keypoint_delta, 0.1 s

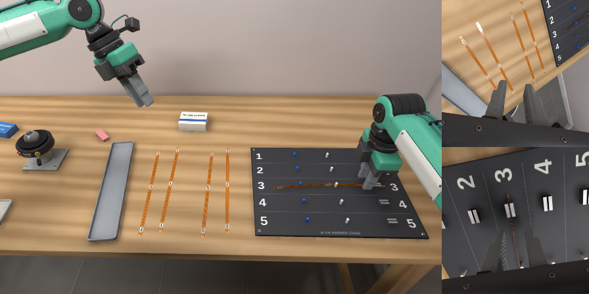R 343 579 468, 0 100 0, -4 0 -100, 27. L -183 391 552, 41 89 -20, 70 -45 -55, 24. Camera 610, -2 70 71, 100 2 0

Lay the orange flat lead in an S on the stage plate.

R500462501501500511500500488 L500500500
